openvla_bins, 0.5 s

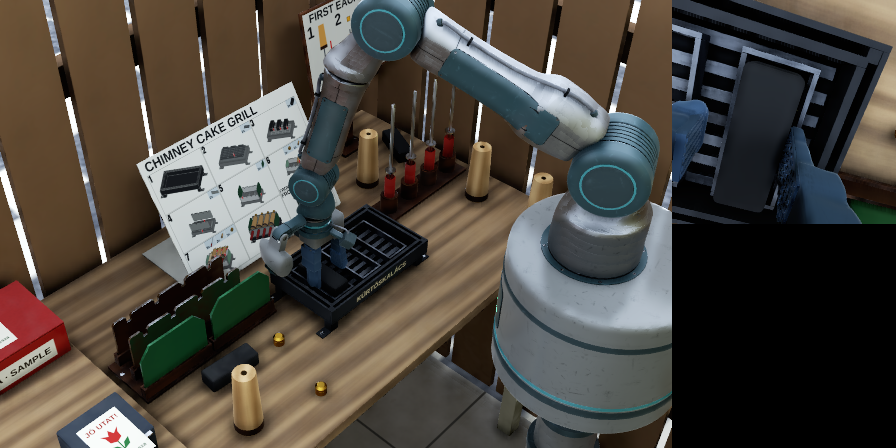R -40 109 1812, 0 76 65, -69 47 -55, 56. Base. Camera 1325, 0 -76 -65

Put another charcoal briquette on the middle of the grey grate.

123 112 108 128 136 135 159 128 128 128
